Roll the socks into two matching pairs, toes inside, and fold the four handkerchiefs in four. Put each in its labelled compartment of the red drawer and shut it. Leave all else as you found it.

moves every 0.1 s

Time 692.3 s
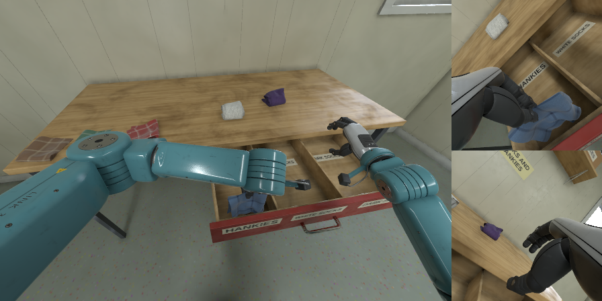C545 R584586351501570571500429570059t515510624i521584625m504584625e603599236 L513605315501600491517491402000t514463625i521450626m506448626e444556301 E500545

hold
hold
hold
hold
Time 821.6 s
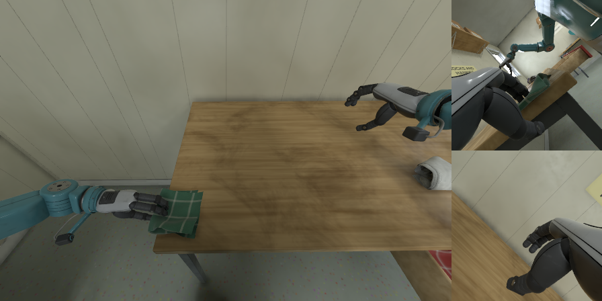C545 R587561348492586550486450585059t515510624i521584625m504584625e623569248 L450609300569572501428569499045t515482624i521423626m504422625e366561247 E500545

L494505500500500485500t500501500i500501500e509533489
L496504499500500491500t500501500m500501500e507523491
L499501500500500497500
Li500501500
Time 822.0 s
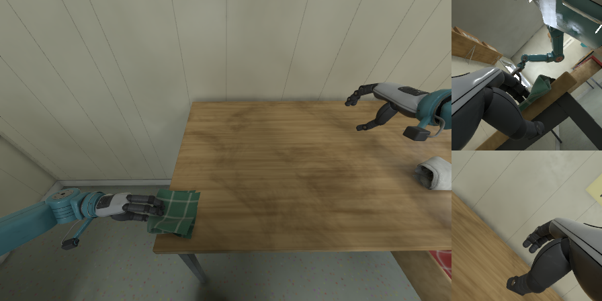C545 R587561347492586550486450585059t515510624i521584625m504584625e623569248 L448609300579562501438579499044t515482624i521423626m504423625e369570244 E500545

hold
hold
L501499500t500499500i500501500
L501497500t500492499i500505499m500502499
L502496500t500498500i500503500m500502500e501503497
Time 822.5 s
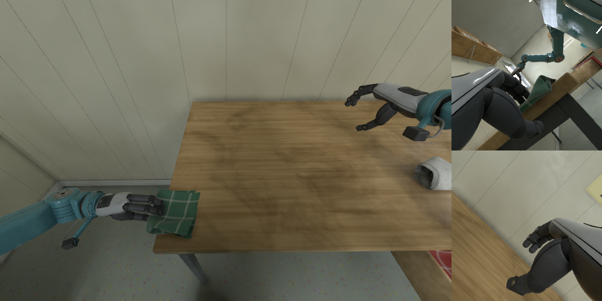C545 R587561347492586550486450585059t515510624i521584625m504584625e623569248 L449608300579562501438579499039t515479624i521426625m504424625e369570244 E500545

L502497500t500496500i500505500m500504500e501504497
L502498500t500497500i500504500e501504498
L502498501i500505500m500504500e501503498
L502497500t500497500i500505500m500504500e501503497
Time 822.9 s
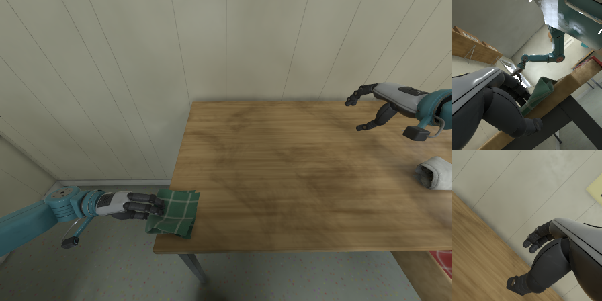C545 R587561347492586550486450585059t515510624i521584625m504584625e623569248 L450607300579562501438579499031t515476624i521431625m504429625e369572243 E500545

Lt500497500i500505500m500504500e501503498
L502498500t500497500i500504500m500504500
L502497500t500497500i500505500m500504500e502504498
L502497500t500497500m500504500e502505497
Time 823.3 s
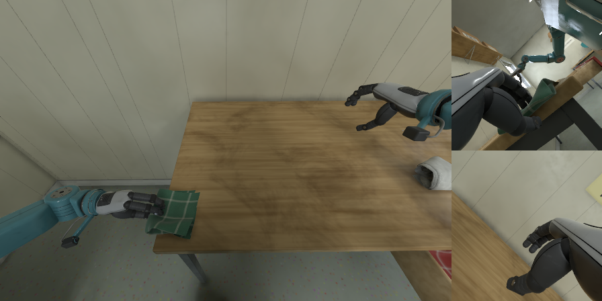C545 R587561348492586550486450585059t515510624i521584625m504584625e623569248 L450606300579562501438579499023t515473624i521437625m504434625e370573242 E500545

L502498500t500496500i500505500m500504500e502504498
Lm500504500e501503499
L501498500t500496500i500505500m500504500
L502498500t500496500i500505500m500504500e502504498
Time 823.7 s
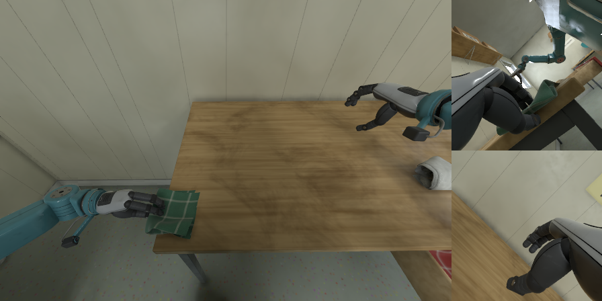C545 R587561347492587550486450585059t515510624i521584625m504584625e623569248 L451605300579562501438579499014t516469624i521442626m504439625e370574241 E500545

L502497500i500506500m500504500e502505497
Lt499496500i500506500m500504500
Lt499496500i500506499m500505500
Lt500496500i500507499m500505500
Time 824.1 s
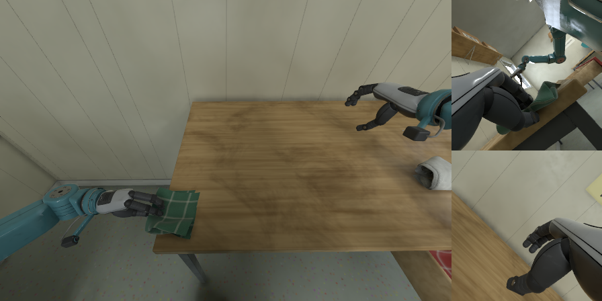C545 R587561347492586550486450585059t515510624i521584625m504584625e623569248 L452605300579562501438579499005t515465625i521447626m504444625e371575241 E500545

Lt500495500i500507498m500505500
Lt500494500i500504499m500505500
Lt500495499i499502499m500506499
Lt500498499m500506499
Lt501493498i499505498m500503498
Lt502478492i499514494m500507496
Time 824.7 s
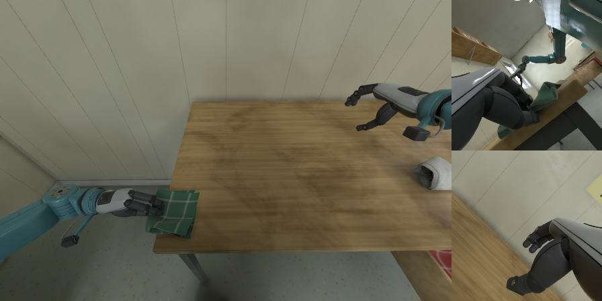C545 R587561347492586550486450585059t515510624i521584625m504584625e623569248 L452604300579562501438579499003t515465625i521447626m504447626e371575241 E500545

Lt504464484i498523489m501511493
Lt506458478i496527486m501515492
hold
L499502500m500515492
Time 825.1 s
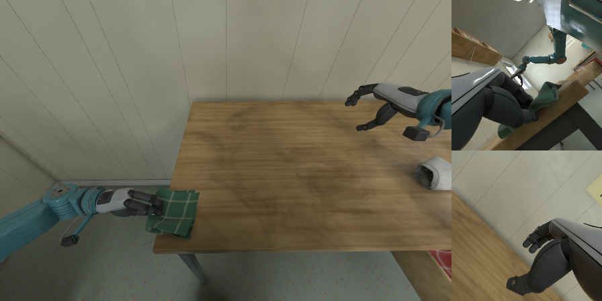C545 R587561347492586550486450585059t515510624i521584625m504584625e623569248 L452604300579561501439579499000t515462625i522448626m505446626e371575241 E500545

L498500500e501502498
L496498500e501502496
L496497500e500501496
L498492500500500503500e498498497
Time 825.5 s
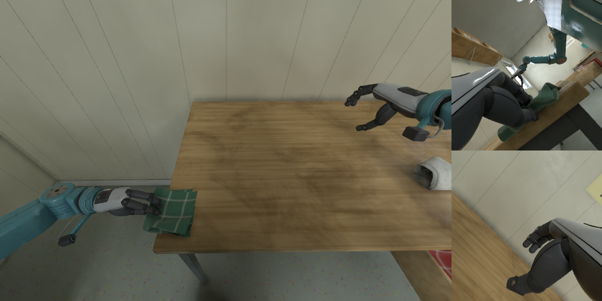C545 R587561348492586550486450585059t515510624i521584625m504584625e623569248 L450603300579562501438579499000t515462625i522448626m503447626e371576240 E500545

L501485500500500506500e496493498
L502479501500500508500e493486501
L503477501500500509500
L504477501499500510500
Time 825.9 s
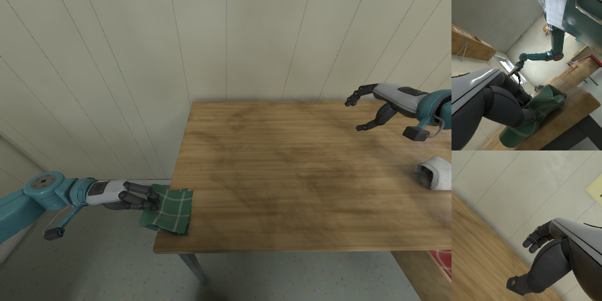C545 R587561347492586550486450585059t515510624i521584625m504584625e623569248 L451596300572570501430572499000t515462625i522448626m503447626e368571240 E500545

L505477500499499511500
L506477500500498512500
L508477500500499512500
L509477500499499512500
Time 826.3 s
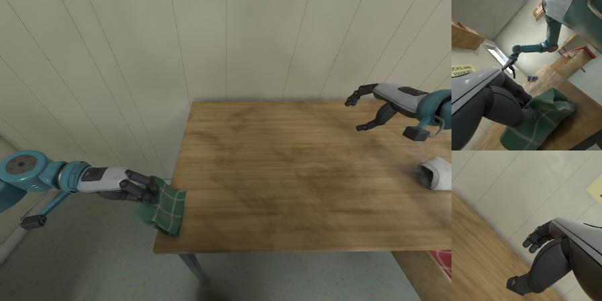C545 R587561347492586550486450585059t515510624i521584625m504584625e623569248 L453586300558581502419558497000t515462625i522448626m503448626e366562243 E500545

L509478500499498512500
L508478500499497512500
L507479501499496512500
L507481501499496511500
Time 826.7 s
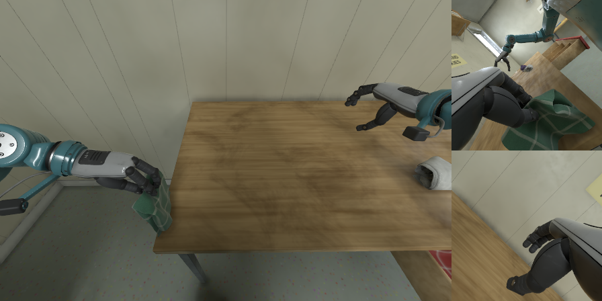C545 R587561347492586550486450585059t515510624i521584625m504584625e623569248 L456577300542591503410542493000t515462625i522448626m503448626e366558249 E500545

L507482501498496510500
L507483502498495510500
L506485502499495509500
L505487501499496508500
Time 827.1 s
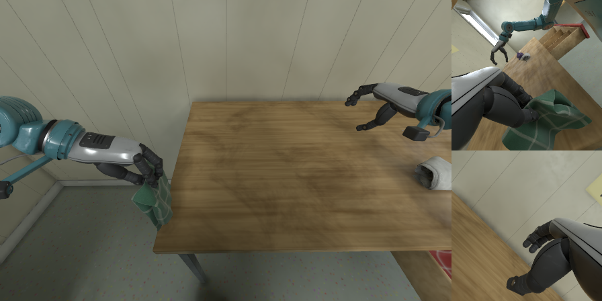C545 R587561347492587550486450585059t515510624i521584625m504584625e623569248 L458570301528596504405528486000t515462625i522448626m503448626e369556257 E500545

L505489501499497507500
L503493501499498505500
hold
L500499500
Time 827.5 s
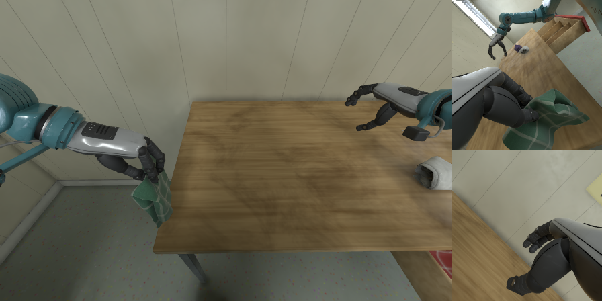C545 R587561347492586550486450585059t515510624i521584625m504584625e623569248 L459567301520598503404521483000t515462625i522448626m503448626e371555263 E500545

hold
hold
hold
hold
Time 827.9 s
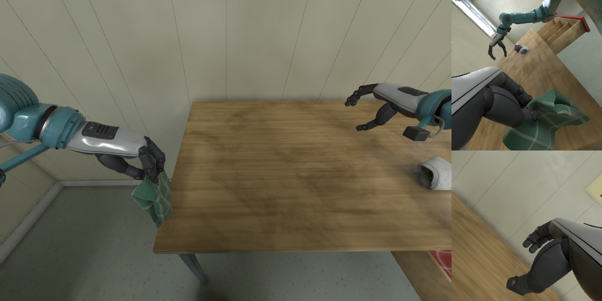C545 R587561347492586550486450585059t515510624i521584625m504584625e623569248 L459567301521598503404521483000t515462625i522448626m503448626e371555263 E500545

hold
hold
hold
hold
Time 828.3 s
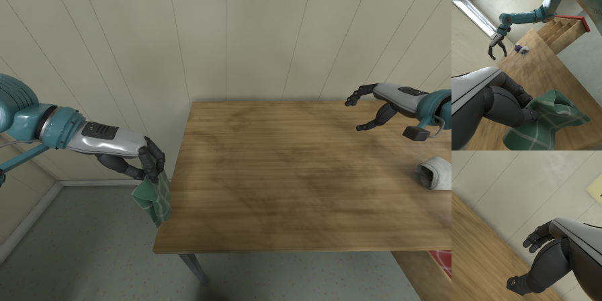C545 R587561347492586550486450585059t515510624i521584625m504584625e623569248 L459567301521598503404521483000t515462625i522448626m503448626e371555263 E500545

hold
hold
B499499500
B495496499
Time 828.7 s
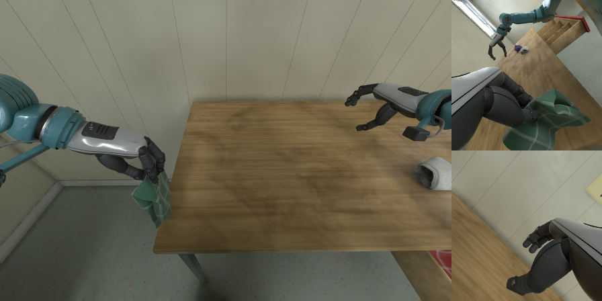C545 R587561347492587550486450585059t515510624i521584625m504584625e623569248 L459567301521598503404521483000t515462625i522448626m503448626e371555263 E500545

B488490498
B479482496
B471474494
B464468493
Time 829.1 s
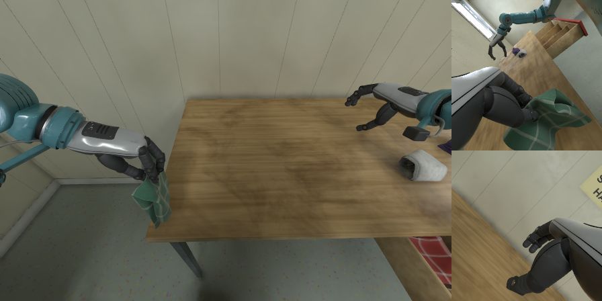C545 R587561347492587549486450585059t515510624i521584625m504584625e623569248 L459567301521598503404521483000t515462625i522448626m503448626e371555263 E500545

B458464492
B454461491
B453460491
B453460491
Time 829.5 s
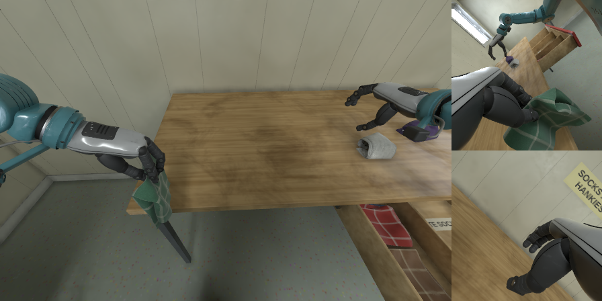C545 R587561347492586550486450585059t515510624i521584625m504584625e623569248 L459567301521598503404521483000t515462625i522448626m503448626e371555263 E500545

B454461491
B457463491
B463467492
B469473494
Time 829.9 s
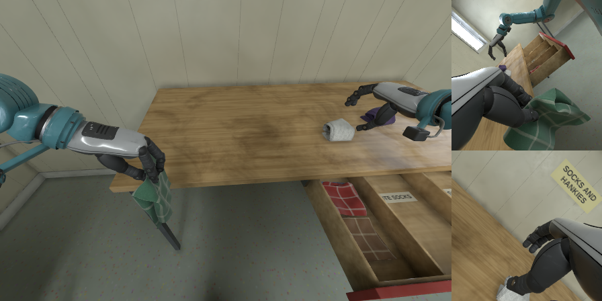C545 R587561348492586550486450585059t515510624i521584625m504584625e622569248 L459567301521598504404521483000t515462625i522448626m503448626e371555263 E500545

B477480496
B485487497
B494494498
B498495499
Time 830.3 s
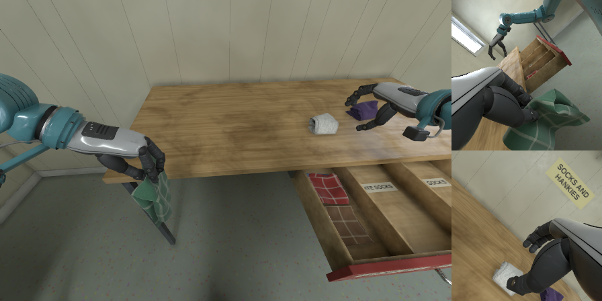C545 R587561348492586550486450585059t515510624i521584625m504584625e623569248 L459567301521598504404521483000t515462625i522448626m503448626e371555263 E500545

B496487498
B492476496
B488465494
B485456492
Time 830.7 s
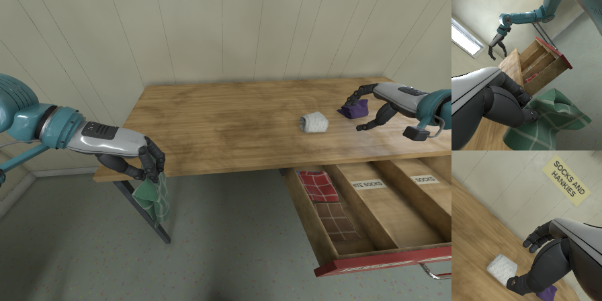C545 R587561347492586550486450585059t515510624i521584625m504584625e623569248 L459567301521598503404521483000t515462625i522448626m503448626e371555263 E500545

B483449491
B481444491
B480441490
B479440489
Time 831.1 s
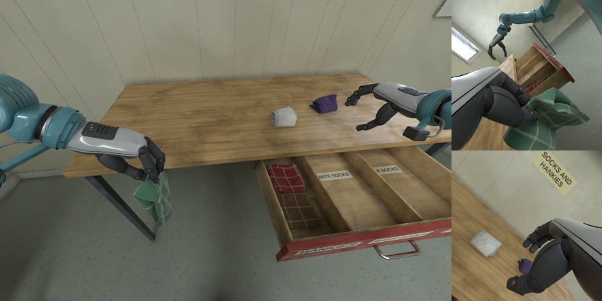C545 R587561347492586550486450585059t515510624i521584625m504584625e623569248 L459567301521598503404521483000t515462625i522448626m503448626e371555263 E500545

B479440490
B481443490
B482447491
B484453492
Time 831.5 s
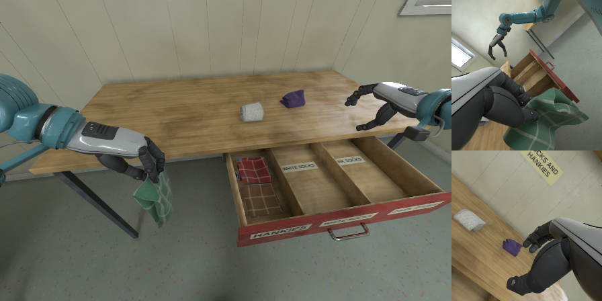C545 R587561347492586550486450585059t515510624i521584625m504584625e623569248 L459567301521598503404521483000t515462625i522448626m503448626e371555263 E500545

B487461493
B490470494
B493479496
B497489499
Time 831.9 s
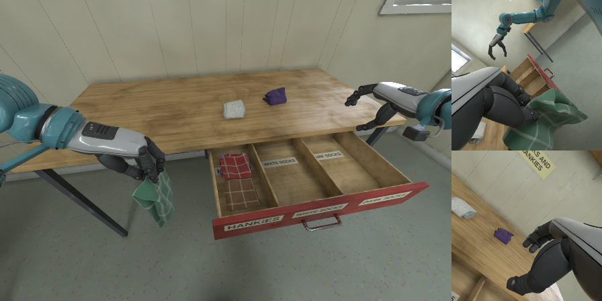C545 R587561348492586550486450585059t515510624i521584625m504584625e623569248 L459567301520598503404521483000t515462625i522448626m503448626e371555263 E500545

hold
hold
hold
hold
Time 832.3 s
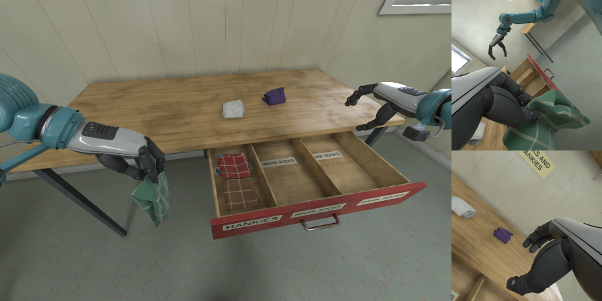C545 R587561347492586550486450585059t515510624i521584625m504584625e623569248 L459567301521598503404521483000t515462625i522448626m503448626e371555263 E500545

hold
hold
hold
L505501502500496501500
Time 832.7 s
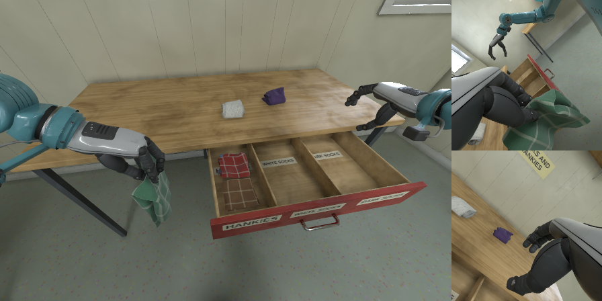C545 R587561347492586550486450585059t515510624i521584625m504584625e623569248 L459567301521598503404521483000t515462625i522448626m503448626e371555263 E500545

L511503505499492502500
L514505506498489502500
L514505506499488502500
L515505506499487503500
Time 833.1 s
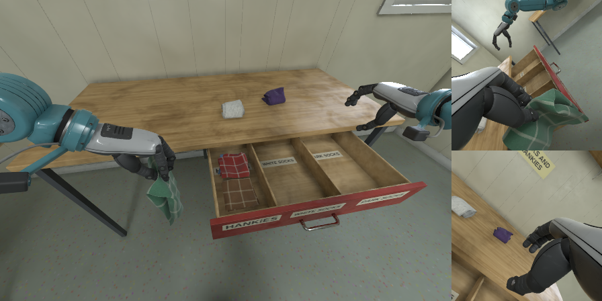C545 R587561347492587550486450585059t515510624i521584625m504584625e623569248 L464569303517598504407518469000t515462625i522448626m503448626e374556267 E500545

L516505506498486503500
L518506507498486503500
L518506507498485503500
L518506507499484503500
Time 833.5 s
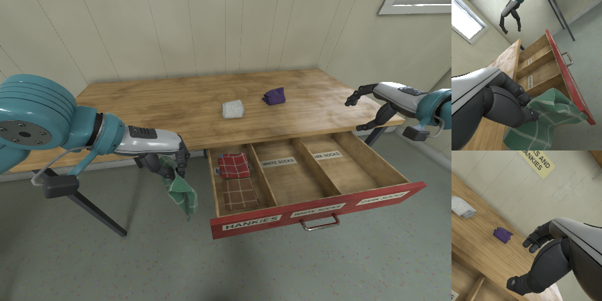C545 R587561347492587550486450585059t515510624i521584625m504584625e623569248 L471572306512599504415512449000t515462625i522448626m503448626e381556276 E500545

L519506507499484503500
L519506507498483503500
L520506507498483503500
L520507507498483504500
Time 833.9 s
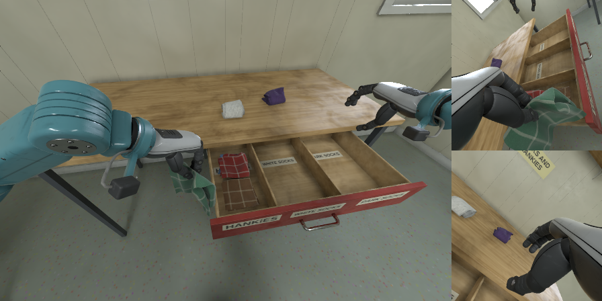C545 R587561347492587550486450585059t515510624i521584625m504584625e623569248 L479574309506600504429507430000t515462625i522448626m503448626e392557286 E500545

L520506506498482503500
L520506504498482502500
L521505502497482502500
L522505498497482502500i496527485
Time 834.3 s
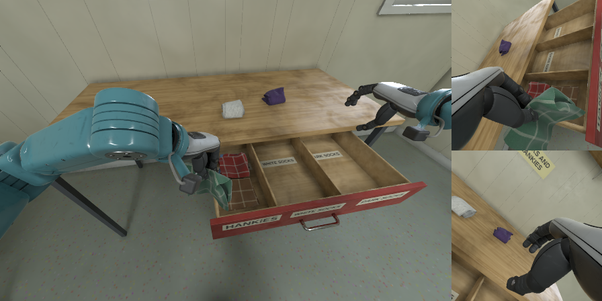C545 R587561347492587550486450585059t515510624i521584625m504584625e623569248 L488577311502600501450502413000t515462625i522448626m503448626e407557295 E500545

L524504494497482501500e537489516
L525504490497482501500e536480515
L526504488497483501500e537474513
L526505486497483501500e537474511
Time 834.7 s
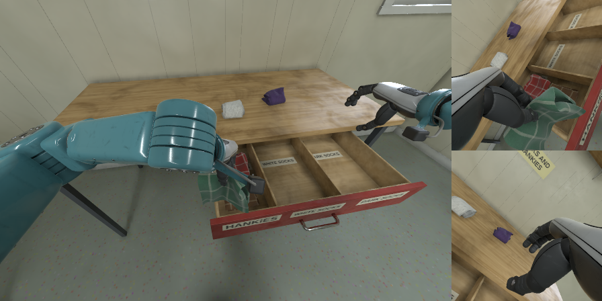C545 R587561348492587550486450585059t515510624i521584625m504584625e623569248 L498579307500600497474497403000t514462625i522448626m503447626e423550301 E500545

L526506485497483501500e538475508
L525507484497484501500e539476504
L524508482497485500500e538477501
L524511478498486500500e539479498
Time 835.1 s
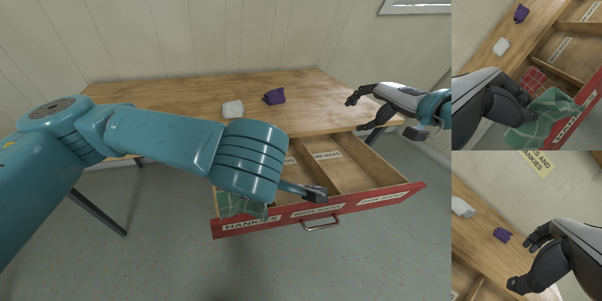C545 R587561347492586550486450585059t515510624i521584625m504584625e623569248 L509582300500600493498493400000t514462625i522448626m503447626e440539303 E500545

L524516476499487500500e541484495
L521520481499489500500e535497494
L514524489499491500500e524509496
L506527501
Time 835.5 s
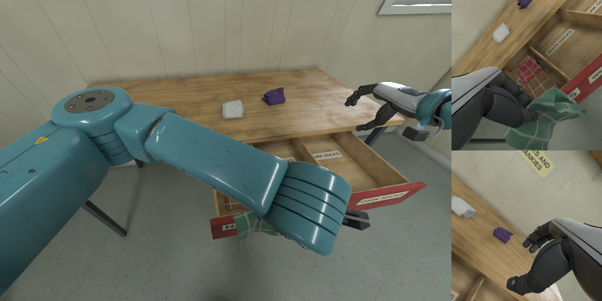C545 R587561348492587550486450585059t515510624i521584625m504584625e623569248 L517590292501600491515491402000t514462625i522448626m503447626e454537301 E500545

L500526509500498499500
L497516509
hold
L500500500
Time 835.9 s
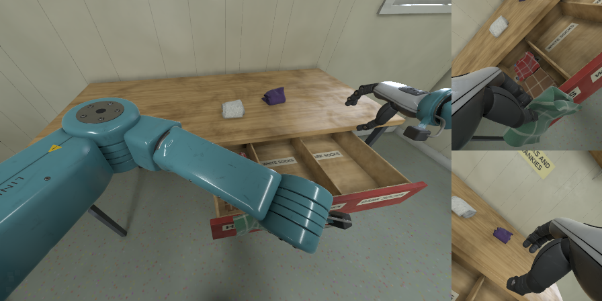C545 R587561347492586550486450585059t515510624i521584625m504584625e623569248 L517597295502600491517491402000t514462625i522448626m503447626e453541301 E500545

hold
hold
hold
hold
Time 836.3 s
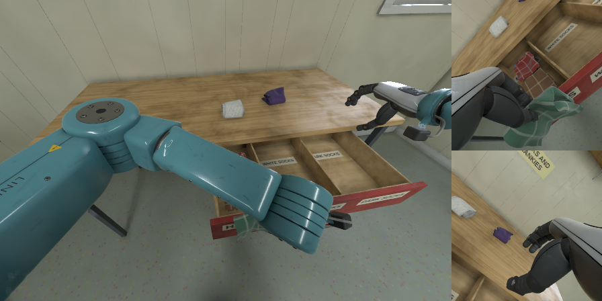C545 R587561347492586550486450585059t515510624i521584625m504584625e623569248 L517597295502600491517491402000t514462625i522448626m503447626e453541301 E500545

L499500501
hold
hold
hold
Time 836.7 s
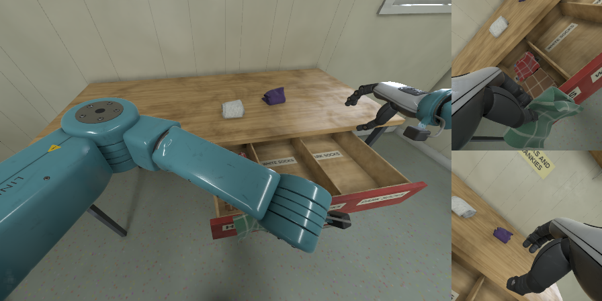C545 R587561347492586550486450585059t515510624i521584625m504584625e623569248 L517597295502600491516491402000t514462625i522448626m503447626e453541301 E500545

hold
hold
hold
hold
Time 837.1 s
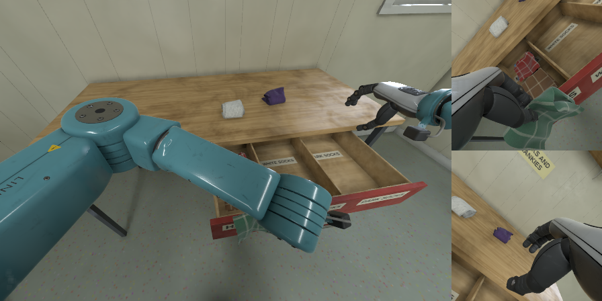C545 R587561347492586550486450585059t515510624i521584625m504584625e623569248 L517597295502600491516491402000t514462625i522448626m503447626e453541301 E500545

hold
hold
hold
hold
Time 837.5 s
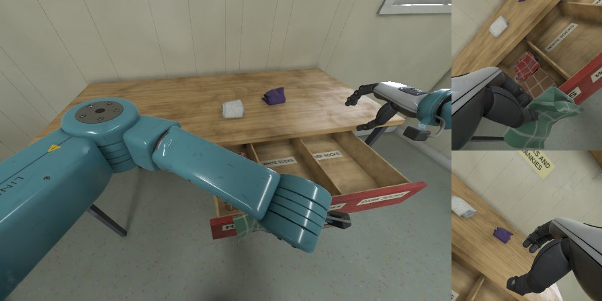C545 R587561347492586550486450585059t515510624i521584625m504584625e623569248 L517597295502600491517491402000t514462625i522448626m503447626e453541301 E500545

hold
hold
hold
L499501505499500500500
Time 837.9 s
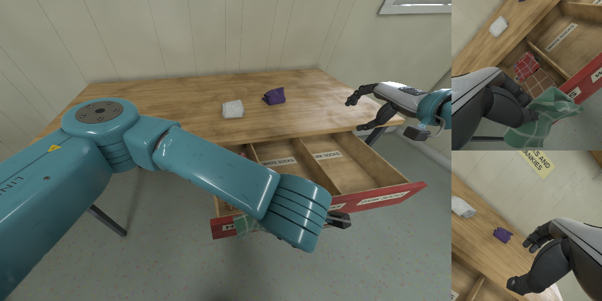C545 R587561347492586550486450585059t515510624i521584625m504584625e623569248 L517597295502600491517491402000t514462625i522448626m503447626e453541301 E500545

L498502510498500500500
L498504513497500500500
L498505514497500499500
L497505515496500499500
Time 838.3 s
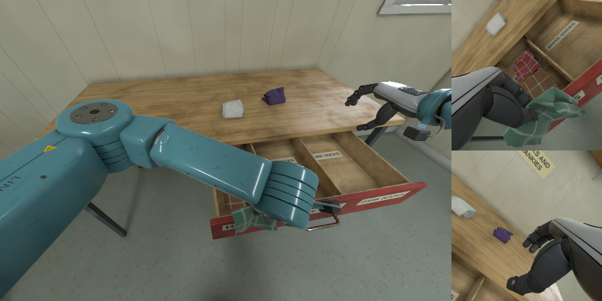C545 R587561347492586550486450585059t515510624i521584625m504584625e623569248 L516599300502599488516487402000t514462625i522448626m503447626e449542302 E500545

L497505516496500499500
L497506516496500499500
L497507517496500499500
L497507517496500499500e492501500
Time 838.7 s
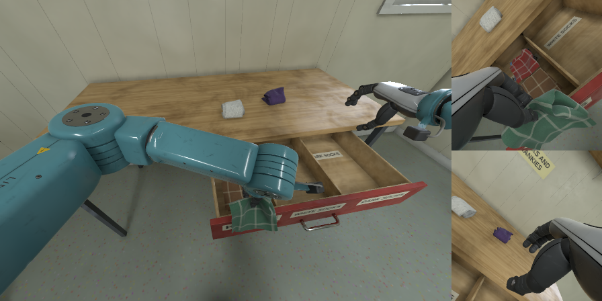C545 R587561347492586550486450585059t515510624i521584625m504584625e623569248 L515601307503598481516481403000t514462625i522448626m503447626e445544303 E500545

L497508518496500499500
L497508518495500499500
L496510518494500499500
L496510519495500499500
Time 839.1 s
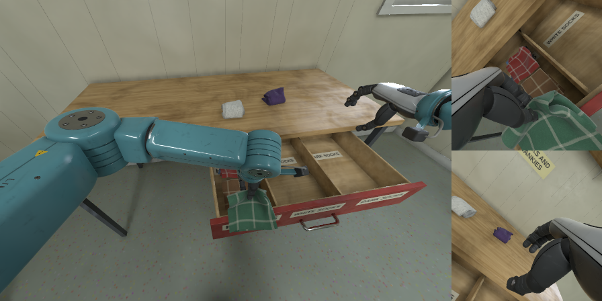C545 R587561348492587550486450585059t515510624i521584625m504584625e623570248 L514605314504596474516473405000t514462625i522448626m503447626e442546303 E500545

L497511519495500499500
L497512518495500499500
L497513517495500498500
L497513517496500498500
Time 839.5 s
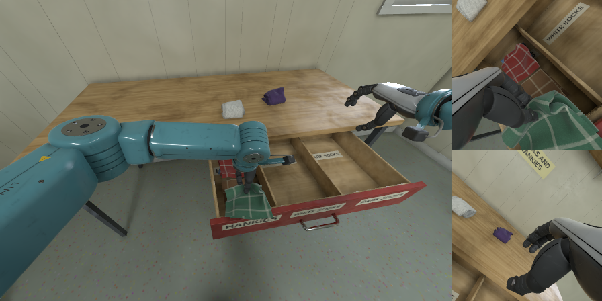C545 R587561348492587550486450585059t515510624i521584625m504584625e623570248 L512610322506594466515466407000t514462625i522448626m503447626e441549303 E500545

L497513515496500499500
L499509509
hold
hold
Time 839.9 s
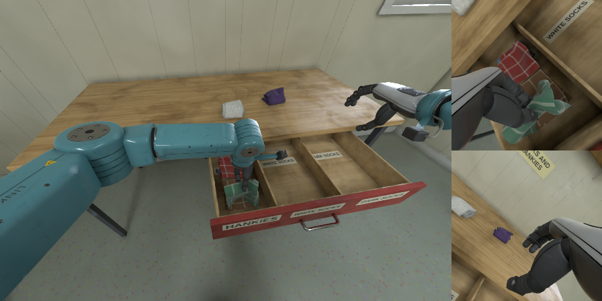C545 R587561348492586550486450585059t515510624i521584625m504584625e623570248 L512614326506593463515462409000t514462625i522448626m503447626e441552302 E500545

hold
hold
hold
hold
